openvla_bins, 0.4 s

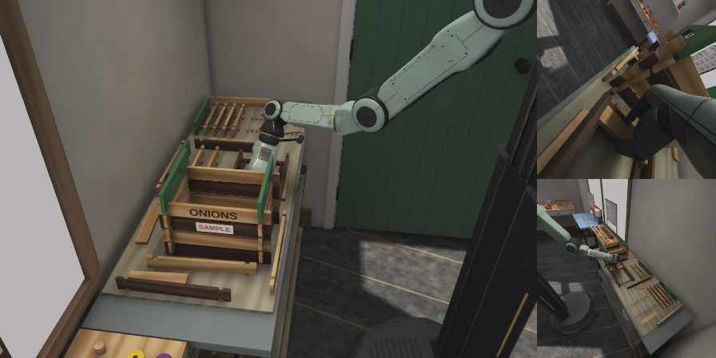R -36 44 1486, -28 75 61, -15 59 -79, 15, tips 19 32 148, 20 82 150, 8 52 80, -13 46 71. Base. Camera 948, -1 -81 -58

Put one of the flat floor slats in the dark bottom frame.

128 129 128 128 128 128 4 127 118 131 126 139 131 128 128 128 128 128 128 128 128 128
